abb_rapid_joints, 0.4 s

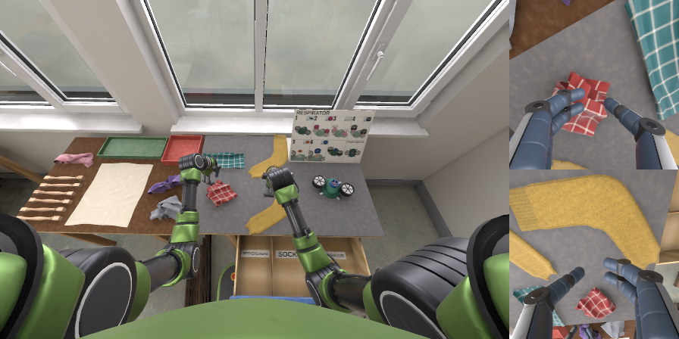R joints -22 -3 112 -11 -70 -152, 485 -60 882, 1 14 -99, -100 6 0, 27, tips 0 -22 146, 12 21 147, -12 21 147. L joints 4 7 94 24 -68 142, 569 213 838, 0 0 -100, 85 -52 0, 27, tips 0 23 145, 12 -21 147, -12 -21 146. Torso joints 659. Base. Head 0 57. Camera 103 1 1651, 54 0 -84, 0 -100 0
T_ROB_R: MoveAbsJ [-21.9,-2.5,112.2,-10.8,-70.3,-151.9], vmax, fine, tool0;
T_ROB_R: g_MoveTo 26.6;
T_ROB_R: Set_thumb [0.0,-22.3,145.8];
T_ROB_R: Set_index [11.5,21.2,146.5];
T_ROB_R: Set_middle [-11.5,21.5,146.9];
T_ROB_L: MoveAbsJ [3.8,7.2,93.9,23.5,-68.4,142.5], vmax, fine, tool0;
T_ROB_L: g_MoveTo 26.9;
T_ROB_L: Set_thumb [0.0,22.6,145.5];
T_ROB_L: Set_index [11.5,-21.5,146.6];
T_ROB_L: Set_middle [-11.5,-21.4,146.5];
Set_torso [658.6];
Set_base [0.0,0.0,0.0];
Set_head [0.1,57.2];

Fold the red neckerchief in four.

T_ROB_R: Set_thumb [0.0,-23.0,145.4];
T_ROB_R: Set_index [11.5,21.3,146.5];
T_ROB_R: Set_middle [-11.5,22.0,146.3];
T_ROB_L: MoveAbsJ [3.6,7.2,93.6,23.8,-68.5,140.4], vmax, fine, tool0;
T_ROB_L: g_MoveTo 27.1;
T_ROB_L: Set_thumb [0.0,22.5,145.5];
T_ROB_L: Set_index [11.5,-21.6,146.5];
T_ROB_L: Set_middle [-11.5,-21.5,146.4];
Set_base [0.0,-0.1,0.0];
